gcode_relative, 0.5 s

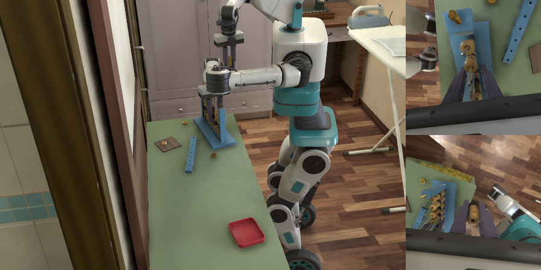R 340 -119 247, 0 0 -100, -89 -46 0, 22. L 388 86 92, -1 0 -100, 89 45 0, 34. Base. Camera 141 1799 1081, 15 -84 -53, -99 -14 -5

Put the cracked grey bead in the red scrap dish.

T1 G91 G1 X0.0 Y0.0 Z0.0 A0.0 B0.0 C0.0 S0.3
T2 G91 G1 X-0.4 Y-0.1 Z-12.7
